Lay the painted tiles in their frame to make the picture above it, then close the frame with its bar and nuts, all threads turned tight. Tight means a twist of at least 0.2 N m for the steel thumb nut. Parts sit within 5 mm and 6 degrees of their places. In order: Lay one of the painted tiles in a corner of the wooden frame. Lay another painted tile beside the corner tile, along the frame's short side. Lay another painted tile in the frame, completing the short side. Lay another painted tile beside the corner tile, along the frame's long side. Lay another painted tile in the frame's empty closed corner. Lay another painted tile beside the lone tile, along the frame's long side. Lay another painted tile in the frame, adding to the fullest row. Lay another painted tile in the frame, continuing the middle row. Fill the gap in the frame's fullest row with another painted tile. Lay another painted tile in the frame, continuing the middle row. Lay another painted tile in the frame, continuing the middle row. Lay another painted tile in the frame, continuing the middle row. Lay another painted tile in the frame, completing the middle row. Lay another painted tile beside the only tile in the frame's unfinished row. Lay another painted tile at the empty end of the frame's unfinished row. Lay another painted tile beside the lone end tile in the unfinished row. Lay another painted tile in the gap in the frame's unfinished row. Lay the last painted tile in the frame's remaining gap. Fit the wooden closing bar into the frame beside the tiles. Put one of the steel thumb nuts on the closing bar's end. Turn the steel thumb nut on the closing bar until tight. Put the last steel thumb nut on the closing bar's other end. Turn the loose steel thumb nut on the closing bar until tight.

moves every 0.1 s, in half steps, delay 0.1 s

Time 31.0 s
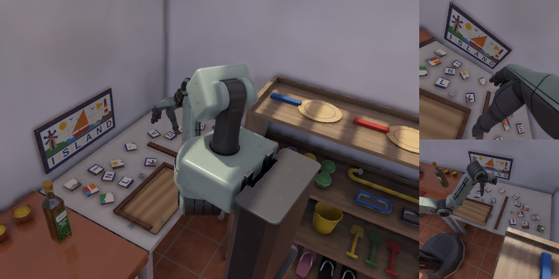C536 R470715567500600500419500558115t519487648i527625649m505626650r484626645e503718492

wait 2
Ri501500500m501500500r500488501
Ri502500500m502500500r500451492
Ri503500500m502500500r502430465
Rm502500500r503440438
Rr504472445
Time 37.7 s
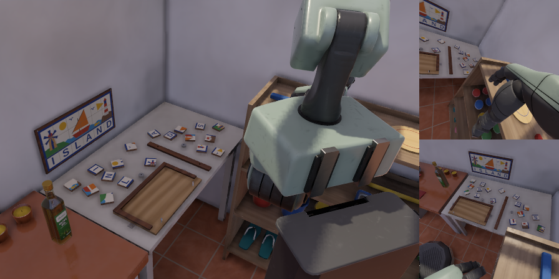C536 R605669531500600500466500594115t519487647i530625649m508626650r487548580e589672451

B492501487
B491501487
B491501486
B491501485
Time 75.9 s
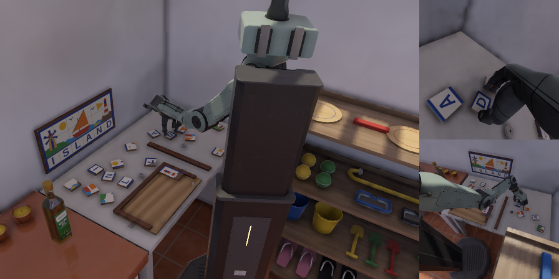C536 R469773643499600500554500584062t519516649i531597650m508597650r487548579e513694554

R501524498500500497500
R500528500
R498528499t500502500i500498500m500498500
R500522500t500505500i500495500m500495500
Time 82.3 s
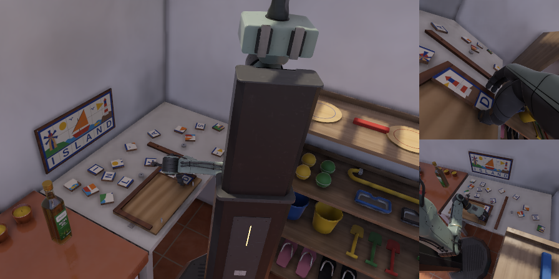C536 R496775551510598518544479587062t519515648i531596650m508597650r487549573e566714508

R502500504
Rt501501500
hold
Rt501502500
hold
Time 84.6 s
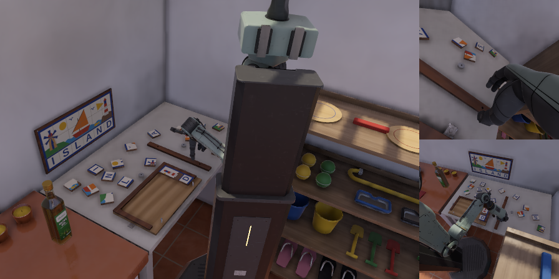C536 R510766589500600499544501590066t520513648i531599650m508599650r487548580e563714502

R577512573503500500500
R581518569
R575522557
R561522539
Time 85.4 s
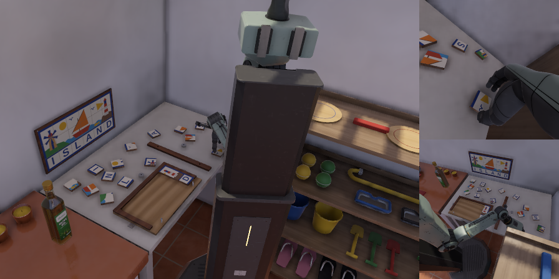C536 R536772612499600499544501590067t520513648i531599650m508599650r487548580e558715503

hold
hold
hold
R498514499
R500526497501502498500
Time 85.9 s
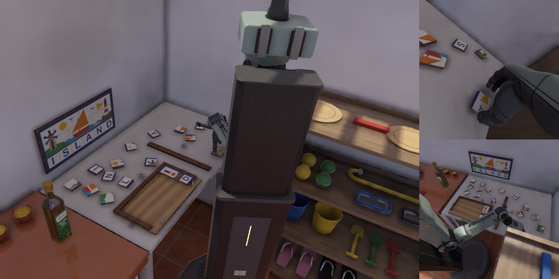C536 R536773612500600500543500590067t520513648i531599650m508599650r487548580e558715503

R501530498
R500528500t500502500i500498500m500498500
R500522500t500506500i500495500m500495500
R500516500m500495500
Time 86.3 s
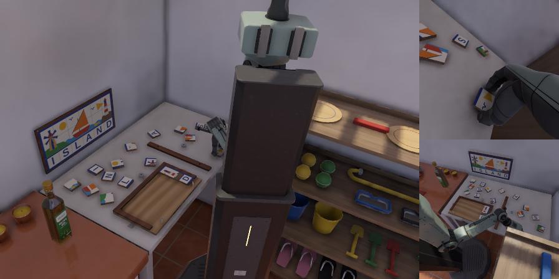C536 R536779612501600500544500590066t520514648i531599650m508599650r487548580e558715503

Rt500505500i500495500m500495500
R500502500t500504500i500495500m500495500
Ri500495500m500495500
Rt500504500i500495500m500495500
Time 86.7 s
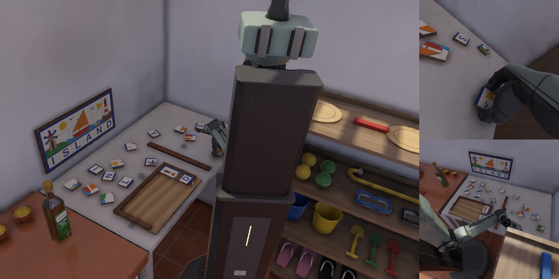C536 R536781612501600500544500590055t519518649i531592650m508593650r487548580e558715503

Rt500502500i500499500m500499500
Rt500508499i500498500m500497499r500500498
Rt501513498i500496499m500496498r500500496
Rt501514498m500495498
Rt501514498i499493499m500493498r500500496
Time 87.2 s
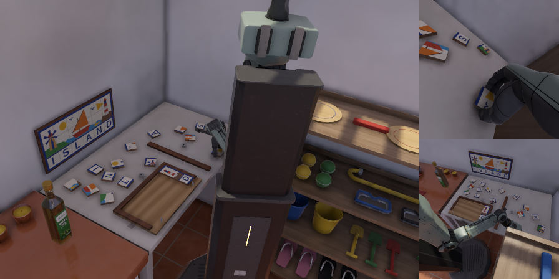C536 R536781612500600500544500590052t519520648i531591650m508591650r487548577e558715503

Rr500500497
R502500501r500500497
R500490500r500501497
R500476500
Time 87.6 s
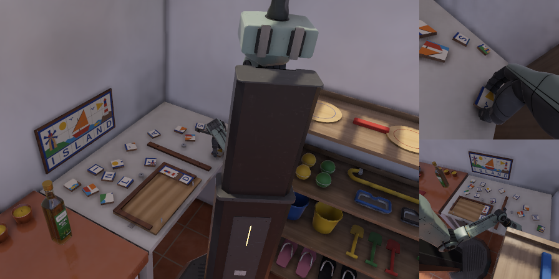C536 R536781612501600500544500590051t520520648i530590650m509590649r487549573e558715503

R497460497m499493499r500501497
R491450492
R477448481r500501497
R463454467
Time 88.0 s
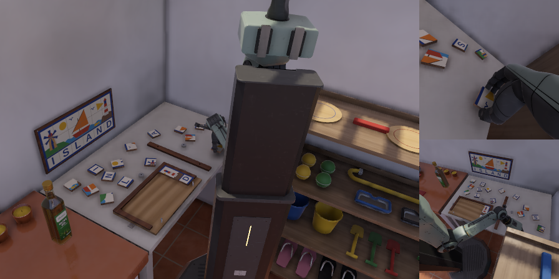C536 R535771611501600501544499590051t520520648i530590650m508590650r487550570e559715502

R445470450
R431486439r500501499
R424496432499502502500
R421500430
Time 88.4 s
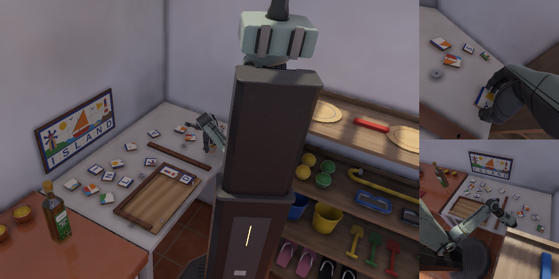C536 R522766599501600501544499590051t520520648i530590650m508590650r487551568e562714500

R419502431
R419502431
R416500429
R416500426
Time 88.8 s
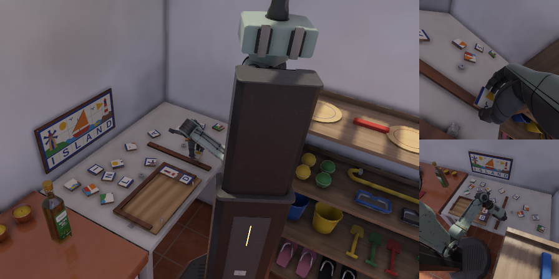C536 R504766583501600502545498589051t520520648i530590650m508590650r487551567e564714502

R416502426497502500500
R416502426
R416504426
R416508426
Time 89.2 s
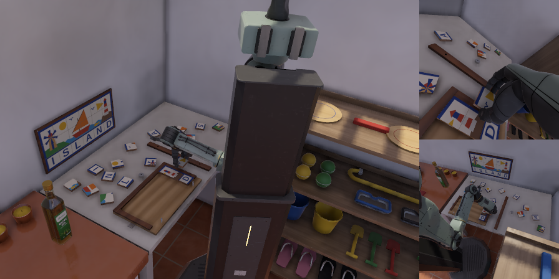C536 R486766567501600502546498589051t520520648i530590650m508590650r487551567e558715508

R418514430
R421518432497502500500
R433520443
R450520457
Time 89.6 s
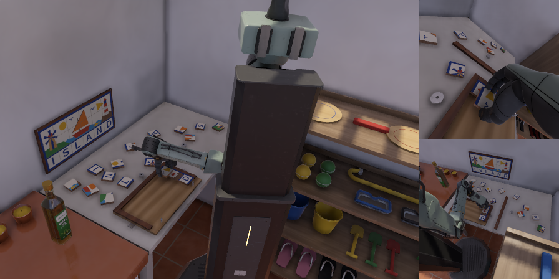C536 R469769552501600502547498588051t520520648i530590650m508590650r487551567e545714510

R470518473
R485512487
R494506495
hold
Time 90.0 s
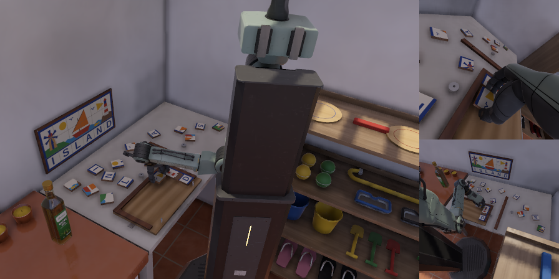C536 R463773546501600501547499588051t520520648i530590650m508590650r487551567e538713510

R500500500499500502500
Rt500513498
hold
hold
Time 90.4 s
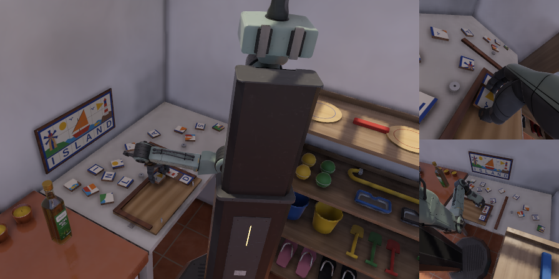C536 R463773546500600500547500588051t519520648i530590650m508590650r487551567e538713510

R500510500
R499520502499498502500
R497520503
R497516503t500510499i500495499m500495499
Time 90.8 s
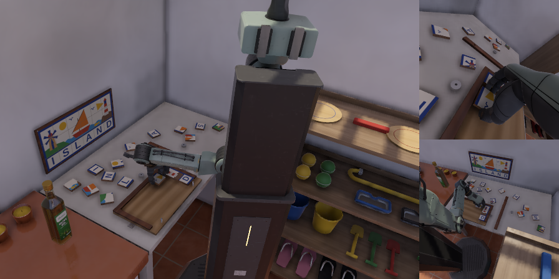C536 R463776547500600500546500589051t519520648i530590650m508590650r487551567e538713510

R499510502t500503500i500498500m500498500
R499506502t500499500i500501500m500501500
hold
R497500500503500500500i500501500m500501500
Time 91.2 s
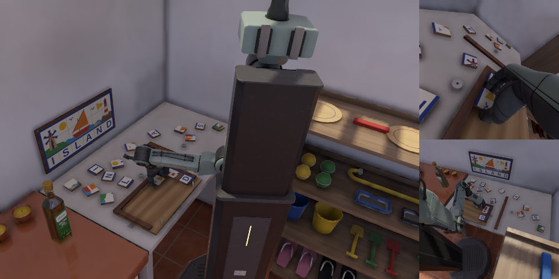C536 R462778547500600500546500589054t519518648i530591650m508591650r487551567e537713510

R498494499512500495500t500499500i500501500m500502500
R498488496522500489500t500497500i500503500m500504500
R501490498523500488500t500496500i500504500m500504500
R503492505519500490500t500498500i500504500m500504500r500499502
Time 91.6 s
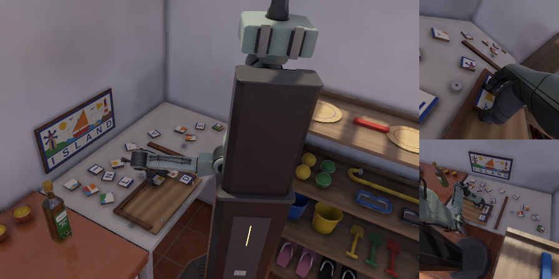C536 R462776547505599511546488588058t519516648i530593650m508594650r487551567e535713509

R509496515511500493500r500498506
R512498520505500497500
R512500520t501501500r500499504
R509500515
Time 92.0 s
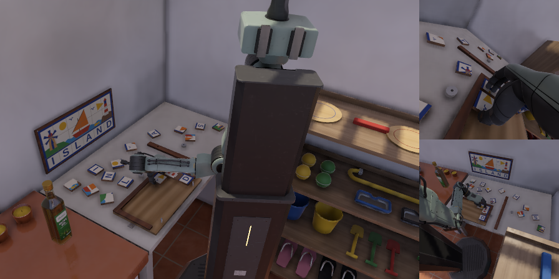C536 R464775551509598519545479587063t519514648i530596650m508597650r487549573e534712509

R505500509
R502500507t500501500
R502500504
hold
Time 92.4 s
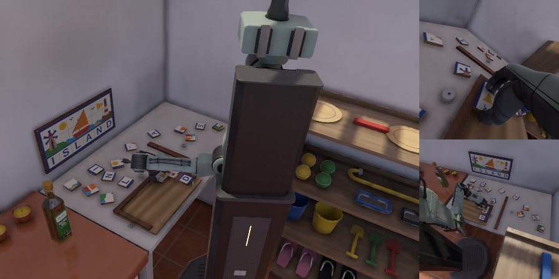C536 R465775553509598518545479587063t519515648i530596650m508597650r487549574e535713509

hold
hold
Rt500502500
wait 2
R498500496
R495498491t500501500i500502500m500502500r500500502
R495492493t500499500i500503500r500499504
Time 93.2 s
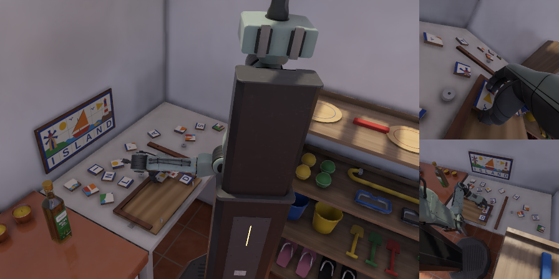C536 R465775552509598519545479587062t519515648i530596650m508597650r487549574e535713509

R498484499499500502500t500498500r500499505
R499476504496498502500t500498500
R498470512493496502500r500500502
R490468528488488505500
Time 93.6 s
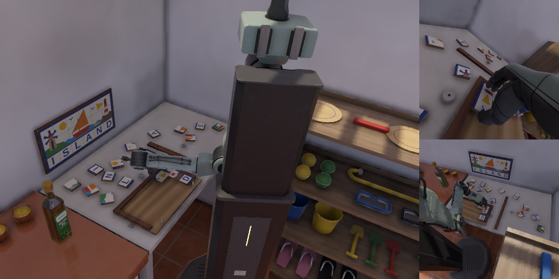C536 R464771552508598517545481588066t519514648i530599650m508599650r487548579e535713509

R480472546485480506500r500500501
R471486567484472507500
R464500579484464507500
R461512585489462504500
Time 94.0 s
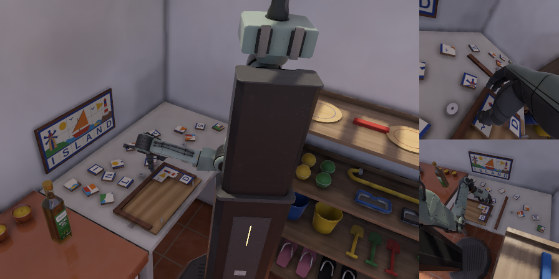C536 R459767563502600505529495596066t519514648i530599650m508599650r487548580e537713512

R460518584493462502500
R464520569496468502500
R474520551500476503500
R486518530503484503500
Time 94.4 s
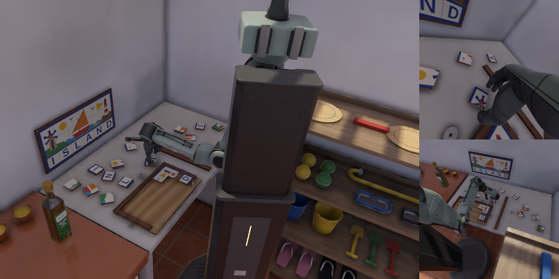C536 R451771580501600499503501600066t519514648i530599650m508599650r487548580e534712517

R493512515502492501500
hold
hold
hold
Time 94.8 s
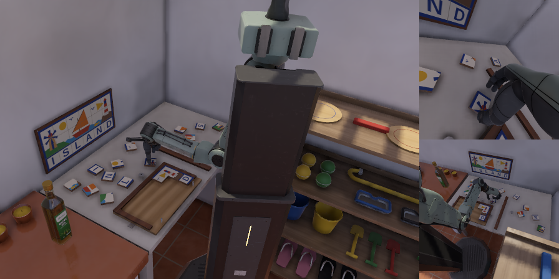C536 R449773583500600500498500600066t519514648i530599650m508599650r487548580e533712518

R500502500
hold
hold
hold
R501512498
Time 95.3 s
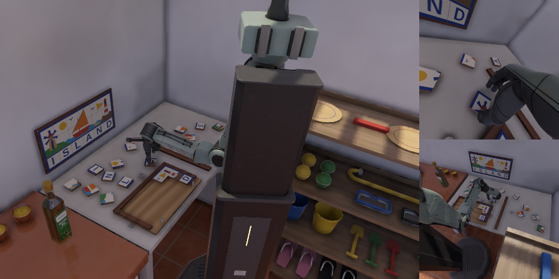C536 R449773583500600500498500600066t519514648i530599650m508599650r487548580e533712518

R501524498
R501530498
R498530499t500502500i500498500m500498500
R500524500t500505500i500495500m500495500
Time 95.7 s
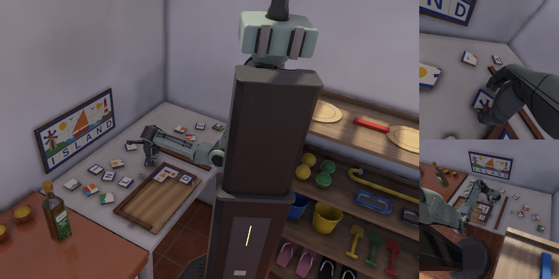C536 R449777582500600500498500600066t519514648i530599650m508599650r487548580e533712518

R500514500t500505500
R501506498t500505500i500495500m500495500
Rt500504500i500495500m500495500
R500502500t500504500i500495500m500495500
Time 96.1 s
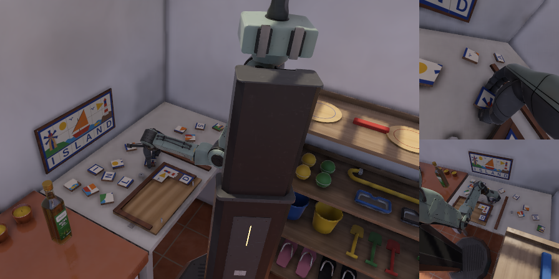C536 R449781582500600500498500600057t520518648i530594650m508594650r487548580e533712518

Rt500499500i501500500m500499500
Rt500504500i500499500m500499500r500500499
Rt501510499i500497499m500497499r500500497
Rt501514498i499494499m500495498r500500496
hold
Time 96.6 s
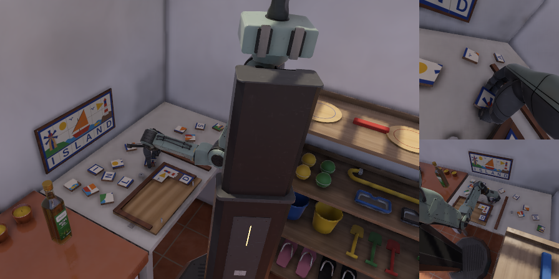C536 R449781582500600500498500600052t520520649i531591650m508592650r487548578e533712518

Rt501513498i499493499m500493498r500500496
Rm500493499
R502498501r500500497
R500490500r500501497
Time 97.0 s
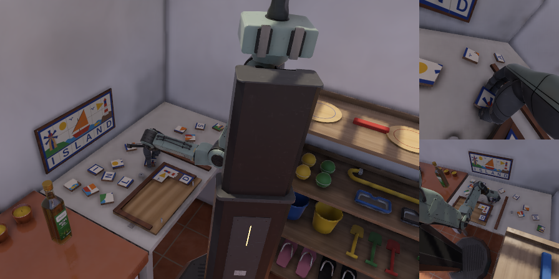C536 R449781582500600500498500600051t520521648i530591650m508591649r487548573e533712518

R501476498
R499460494500498500500r500501497
R497448487500494500500
R498448467500488500500r500501498
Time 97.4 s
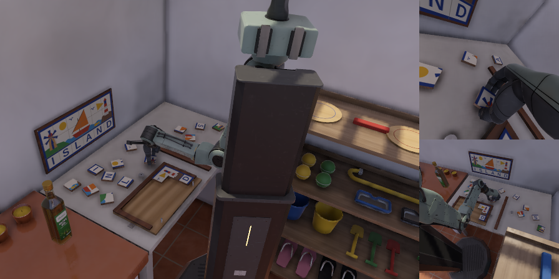C536 R449774581500600500497500600051t520521648i530591650m508591650r487549570e534712518

R497454443500480500500
R494470415500470500500r500502498
R493486396500460500500
R493496383500456500500
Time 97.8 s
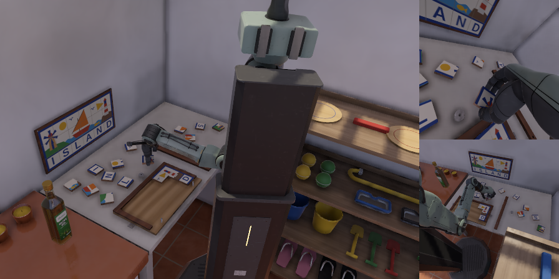C536 R448766567500600500478500598051t520521648i530591650m508591650r487551568e540714514

R492500374500454500500
R492502374498454499500
R492502374497454500500
R492506374497452500500
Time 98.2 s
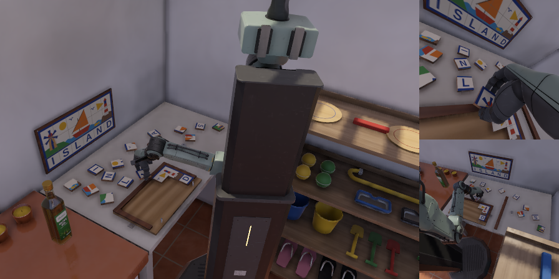C536 R447766540500600501447499584051t520521648i530591650m508591650r487552567e551715509

R491510376497452500500
R491516379497454500500
R493522386497458500500
R494524407497466500500
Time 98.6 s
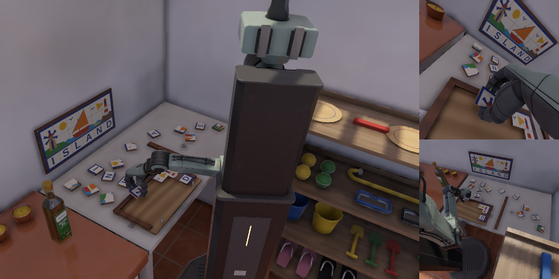C536 R445768513500600501421499561051t520521648i530591650m508591650r487552567e557715509

R495522431497474500500
R496516458497484500500
R498512480
R498506493497498500500
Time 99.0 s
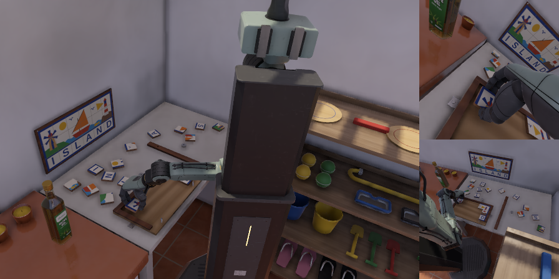C536 R444772500500600501412499547051t520521648i530591650m508591650r487552567e557715509

hold
hold
hold
hold
R501510498
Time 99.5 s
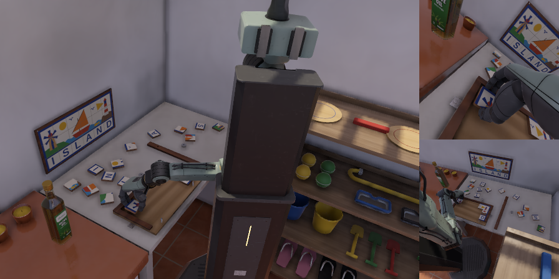C536 R444773499500600500411500547051t520521648i530591650m508591650r487552567e557715509

R501520498500498500500
R500520497
R497516497t500509499i500495500m500495499
R497512497t500503500i500498500m500498500
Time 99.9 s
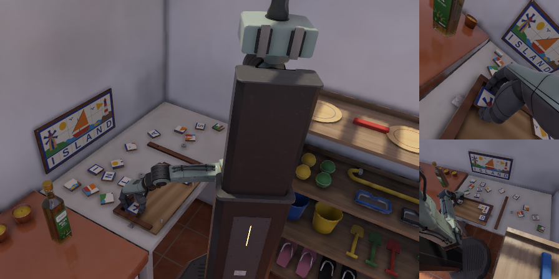C536 R444777499500600500411500546051t520521648i530591650m508591650r487552567e557715509

R500506497t500499500i500501500m500501500
hold
R501500498502500501500i500501500m500501500
R501494498507500511500t500499500i500501500m500501500
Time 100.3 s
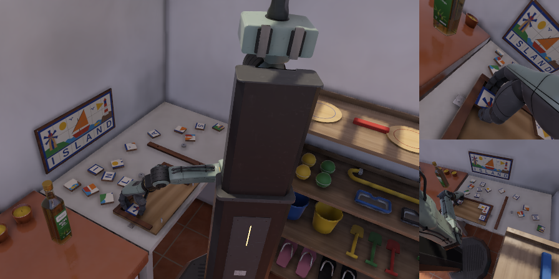C536 R444778499500600500411500546055t519519649i531593650m508593650r487552567e557715509

R504490498512500520500t500497500i500503500m500503500
R500488500512500523500t500496500i500503500m500503500
R495490503509500520500t500497500m500503500r500499503
R485496509505500512500t500499500r500497507
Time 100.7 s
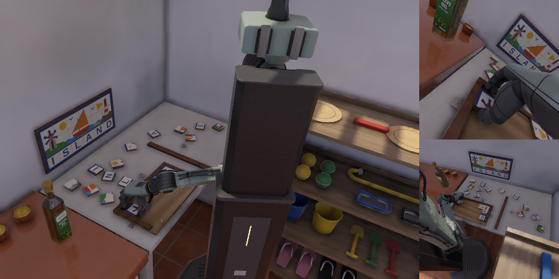C536 R443775499486599508412484545060t519516649i531595650m508595650r487552567e561715510

R480500512503500505500r500499506
R478500511r500499504
R484500507
R489500507
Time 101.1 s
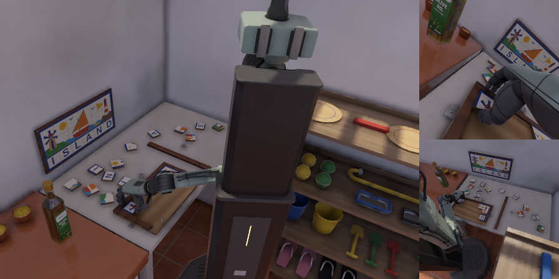C536 R439775501482598510413479545062t519515649i531596650m508597650r487550574e560715510

R493500505
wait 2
Rt501502500
hold
Rt501503500
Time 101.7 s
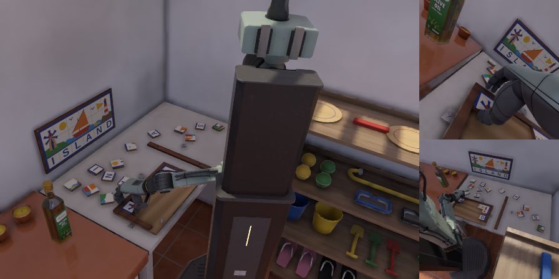C536 R438775502482598510413479545063t520514649i531596650m508597650r487549574e559715509

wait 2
R504500498
R509498495t500501500i500502500m500502500r500500501
R507492495i500503500m500503500r500499503
R503484500t500497500r500499504
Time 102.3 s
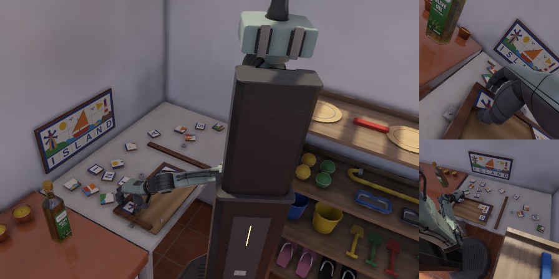C536 R439775501482598510413479545062t520516649i531597650m508597650r487549575e560715510

R498476506498498496500m500501500r500500504
R493470512496496492500
R483468530493490489500t500499500
R478472549491484485500r500500501
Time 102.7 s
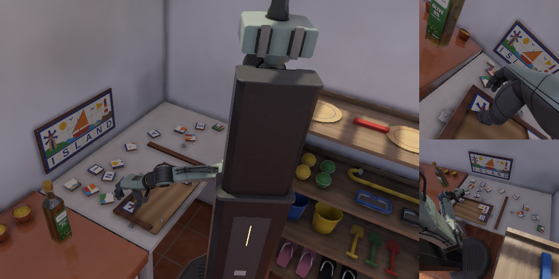C536 R438769503485599507411484543066t520514649i531599650m508599650r487549579e559715509

R472482565494478485500
R469490573496474486500
R468496577497472487500
R464496585499470492500
